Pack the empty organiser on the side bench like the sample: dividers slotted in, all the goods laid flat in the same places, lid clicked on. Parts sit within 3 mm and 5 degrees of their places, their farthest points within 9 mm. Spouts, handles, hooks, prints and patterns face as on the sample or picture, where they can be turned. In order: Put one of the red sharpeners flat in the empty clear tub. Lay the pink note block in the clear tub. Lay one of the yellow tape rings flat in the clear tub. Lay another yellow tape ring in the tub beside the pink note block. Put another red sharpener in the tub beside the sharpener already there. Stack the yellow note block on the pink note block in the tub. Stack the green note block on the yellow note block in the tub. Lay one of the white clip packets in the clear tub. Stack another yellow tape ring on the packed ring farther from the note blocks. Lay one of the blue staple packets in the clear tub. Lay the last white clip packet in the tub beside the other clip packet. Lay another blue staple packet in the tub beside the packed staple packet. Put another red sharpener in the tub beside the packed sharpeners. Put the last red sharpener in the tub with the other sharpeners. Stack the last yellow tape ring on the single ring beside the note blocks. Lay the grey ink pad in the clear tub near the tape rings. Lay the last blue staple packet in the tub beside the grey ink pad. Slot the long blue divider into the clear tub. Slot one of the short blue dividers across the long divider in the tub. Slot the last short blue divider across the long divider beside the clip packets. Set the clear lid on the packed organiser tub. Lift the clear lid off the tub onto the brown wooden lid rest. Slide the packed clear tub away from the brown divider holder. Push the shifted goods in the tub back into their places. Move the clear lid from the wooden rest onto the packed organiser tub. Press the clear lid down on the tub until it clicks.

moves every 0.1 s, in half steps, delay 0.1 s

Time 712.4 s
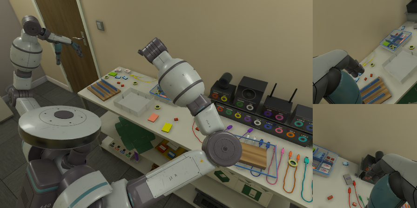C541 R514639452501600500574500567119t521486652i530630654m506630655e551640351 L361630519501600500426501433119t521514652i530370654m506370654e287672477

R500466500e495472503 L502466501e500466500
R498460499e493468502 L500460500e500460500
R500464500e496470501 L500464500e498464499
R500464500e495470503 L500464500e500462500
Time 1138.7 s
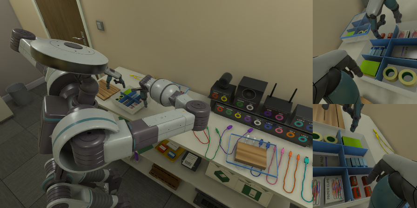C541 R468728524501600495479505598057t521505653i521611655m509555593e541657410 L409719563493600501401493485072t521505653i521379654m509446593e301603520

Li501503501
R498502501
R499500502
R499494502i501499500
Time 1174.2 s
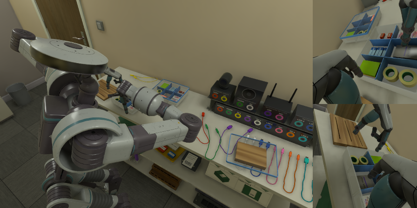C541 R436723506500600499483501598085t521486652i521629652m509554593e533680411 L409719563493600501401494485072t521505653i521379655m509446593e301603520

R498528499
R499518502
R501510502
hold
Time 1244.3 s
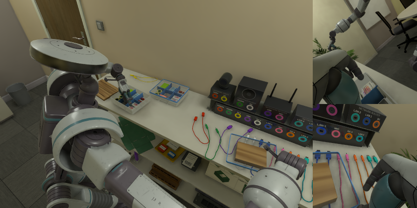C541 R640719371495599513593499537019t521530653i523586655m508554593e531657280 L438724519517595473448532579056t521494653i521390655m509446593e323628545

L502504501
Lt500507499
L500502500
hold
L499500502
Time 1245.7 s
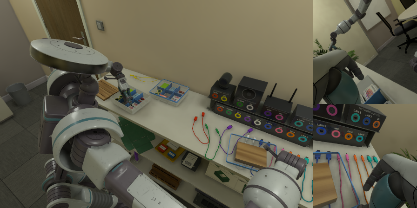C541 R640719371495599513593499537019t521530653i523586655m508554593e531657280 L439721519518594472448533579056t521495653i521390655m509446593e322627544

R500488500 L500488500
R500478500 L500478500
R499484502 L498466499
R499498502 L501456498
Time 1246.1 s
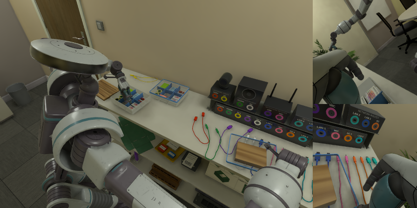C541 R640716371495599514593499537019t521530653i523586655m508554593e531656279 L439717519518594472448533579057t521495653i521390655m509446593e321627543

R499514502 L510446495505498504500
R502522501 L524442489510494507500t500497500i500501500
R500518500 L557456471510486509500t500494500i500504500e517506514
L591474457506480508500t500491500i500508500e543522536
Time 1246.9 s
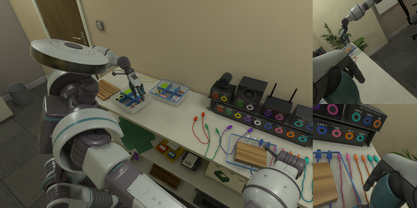C541 R640719372495599513593500537019t521530653i523586655m508554593e531657280 L466704507513598483429522567036t521481653i521402655m509446593e332631551

R500500500 L616500444501472502500t500491500i500506500
L620500445501472502500i501506500
L621506445501470502500t500498500i500504500e636554535
L620510445501470502500t500502500i500502500e642548527
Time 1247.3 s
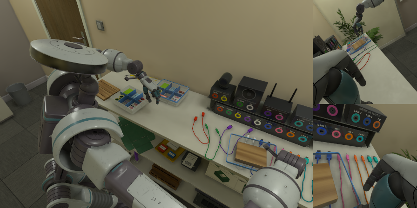C541 R640719372495599513593499537019t521530653i523586655m508554593e532657280 L491704495513598486416518552022t521471653i522411655m509446593e356642561

L620512445501470502500t501496499i501507499m500500499
L619512447501472504500t500500501i500501500m500500501
L619512447501472504500t500498500i500503500m499500500
L619514447501470502500i500498500m500500501
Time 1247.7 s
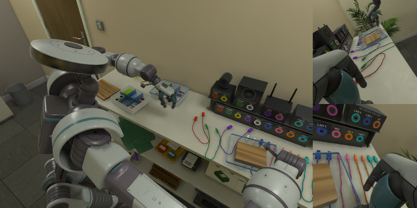C541 R640719372495599513593499537019t521530653i523586655m508554593e532657280 L516706484511599488407514533020t522470653i523415655m509446593e388653565

L620516445501470502500i500499500e651546471
L620514445501470504500e650540460
L620514445499472504500e645538450
L620516445499472504500e639536442
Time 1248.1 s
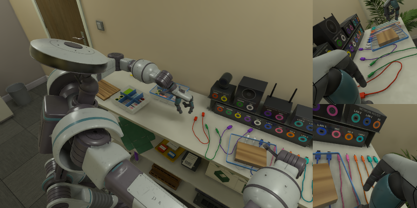C541 R640719372495599513593499537019t521530653i523586655m508554593e532657280 L542709472509599489401510512020t522470653i523414655m509446593e421663559

L619516447499472504500e633530434
L619514447499470504500e627526426
L620516445499470502500e623522419
L620516445501472502500e617516413
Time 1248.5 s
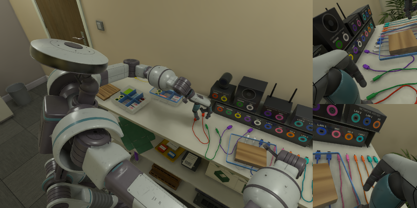C541 R640719372495599513593499537019t521530653i523586655m508554593e532657280 L567711461508599488401507491020t522470653i523414655m509446593e449669546

L620516445499472504500e611512404
L619514447499472504500e604508400
L615514447499472504500e599502397
L608512449499474502500e586498399
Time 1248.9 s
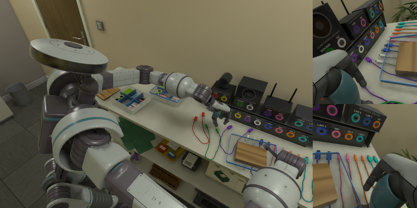C541 R640719372495599513593499537019t521530653i523586655m508554593e532657280 L592714449506599488404502471020t522470653i523414655m509446593e473671526

L576520465500482500500e557502423
L541530481501490498500e526510456
L514526496501494498500
hold
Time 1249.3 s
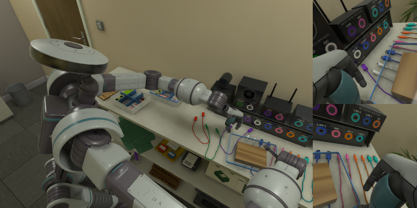C541 R641719371495599513593499537019t521530653i523586655m508554593e532657280 L606718443506599488409501460020t522470653i523414655m509446593e486672510

L500504500
hold
hold
hold
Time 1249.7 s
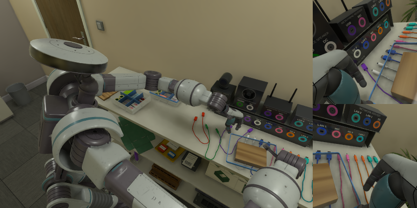C541 R640719372495599513593499537019t521530653i523586655m508554593e532657280 L606719442507599488409502459020t522470653i523414655m509446593e486672509

R500508500 L499508502
R500516500 L499516502500502500500
R500526500 L500526500
R501532498500502500500 L502532501
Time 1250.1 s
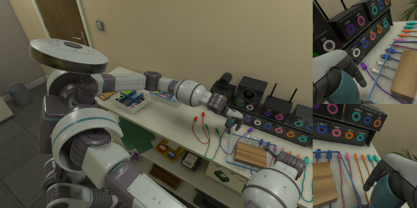C541 R640721372495599513593499537019t521530653i523586655m508554593e532657280 L606721443507599488408502460020t522470653i523414655m509446593e486673509

R501534498 L501534498
R500530500 L501530498
R499522504 L501520496
R496512507 L502512494
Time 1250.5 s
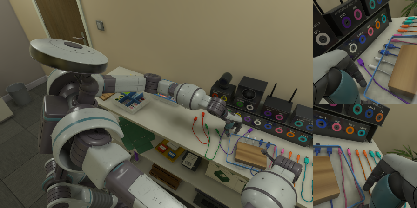C541 R640728372495599513593500536019t521530653i523586655m508554593e531660281 L607728442507599488408501460020t522470653i523414655m509446593e485677507

R497504510 L502506492
R497500510 L504502493
R497500510 L505500491e507494496
R498500508t501499500e504494501 L503500490
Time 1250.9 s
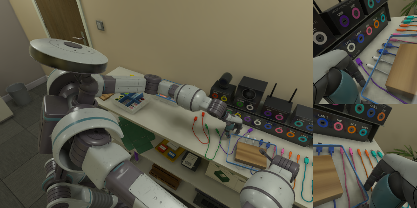C541 R640729373495599513593499536020t520530653i523587655m508554593e532661282 L607729441507599488408502460020t520470653i523414655m509446593e486678506

R496500507 L502500492
Rt503500500i500499500 Lt503500501
Rt502501500i500499500
Rt502505500i501495499m500500499 Lt504499501
Rt501509499i501490498m500500496 Lt505499500
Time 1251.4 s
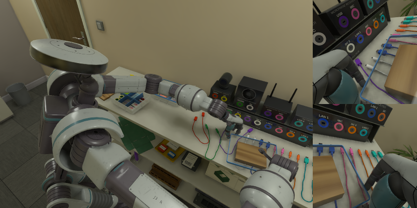C541 R639729374496599513593499536021t520530653i522589655m508554593e532660281 L608729441507599488409502460021t519471653i522413655m509446593e486677506

Rt502512498i502487498
R498500506t502510498i502489498m500500496 L500500494t506498500
R498494508t502508498i502490498m500500496 L503494490
R496484511t501505499i501492499m500500496 L504486489t506498500i500501500
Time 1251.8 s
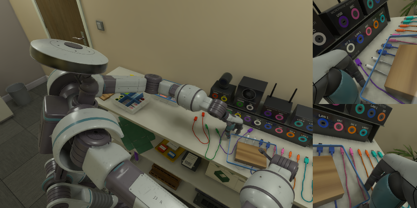C541 R640729374496599513593499536018t520532653i522588655m509554588e532660281 L608729440507599488408501460021t519471653i522413655m509446593e486677506

R495466511t502504499i501493499m500500496 L504464489t507497500
R495448511t502503500i501493499m500500496 L501446490
R490436512i501493499m500500496 L498432493t509496500e508468507
R485436516m500501497 L492432500e505466512
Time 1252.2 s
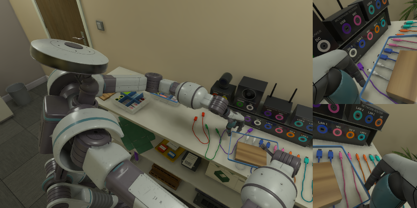C541 R640720374496599513594499535019t519531653i522589655m509554583e532658281 L608721440507599488408502460023t518472653i522413655m509446593e487674506

R476440524t503502500i501494499m500501499 L483438507t510495499e495472522
R464448535i501495499m500501501 L473448519i500502499e486480531
R449462545t503501500i501496499m500500503 L461460530498502499500t511494499e473486546
R437468554502500501500 L450466541
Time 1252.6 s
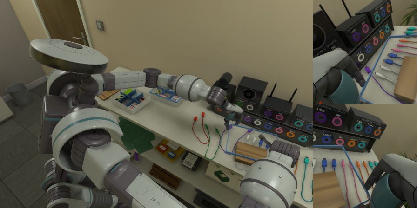C541 R634709378496599513594499535020t519532653i522590655m509555582e532654279 L603709444507599488408502460022t519472653i522413655m509446593e486669511

R426478565501502502500t503502500i501493499m500499502 L439476550499502502500t508496500i500501500
R418482569t503505499i501489498m500500499 L430480556499502502500t504493499i501505499m500500498
R415486572499500502500t504508499i502487498m500500497 L429484560498504499500t503489498i501510498m500501496e437496569
R415486572500500500500i502488498e509498511 L429484560t504486498i502513498e433492569
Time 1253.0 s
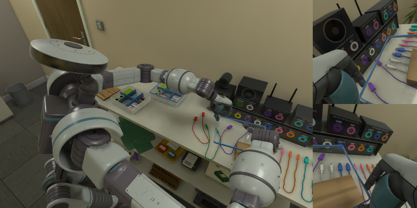C541 R619704390496599513594499533019t519532653i522589655m509555583e531653278 L589705456507599488408502462022t518472653i522414654m509446592e475668525

R416486575502500501500t503507499m500501497e512500516 L429486562499502502500m500500496e430492564
R416486575501500502500t503506499i501491499e516506524 L429486562499504502500t506487498i502511498m500500496e427492559
R420488578501500502500t503505499i501492499m500501498e522510532 L432486563t506489498i501508498m500500496e424492556
R421488578502500501500t503504499i501493499e524512537 L434488565498504501500t506492499i501506499m500500496e423490554
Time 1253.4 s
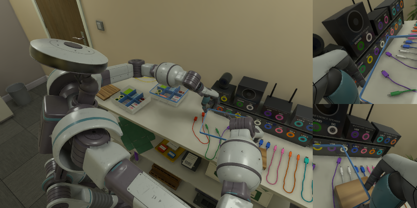C541 R603701403497599513595499531020t519532653i522589655m509556580e533654281 L574702471507599488407502464021t517471653i522415655m509446587e460666540

R421488580502502501500t503502500i501494499e528512544 L436488566498504501500t506494499i501504499m500500496e419488552
R423488581t503501500i501495499m500499502 L435486568499504502500t506496500i500503500e418486548
R424486583499500502500m500499503 L436486570499504502500t506496500m500499498e415484545
R426488584499500502500i501494499m500499504 L438488571498504499500m500499500e412484540
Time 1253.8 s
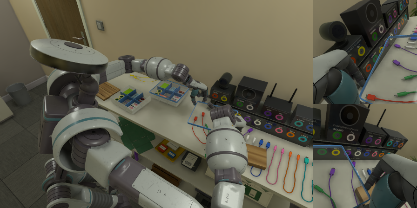C541 R587699419497599513596499529020t519531653i522589655m509555580e538656289 L560699487506599488406502465022t517472653i522413655m509446583e442664551

R428490585t503504499i501493499m500500502 L440488572498504499500i500503499m500499501e411482537
R428490585502500501500t503505499i501491499m500500499 L442488574499504502500t506496500i500502499m500500503e412478534
R428490585500502500500t503506499m500501497 L442490574499504502500t506497500i500501499m500500503
R430488585t503506499i501489498 L442488574498504499500t506496500i500502500m500501503
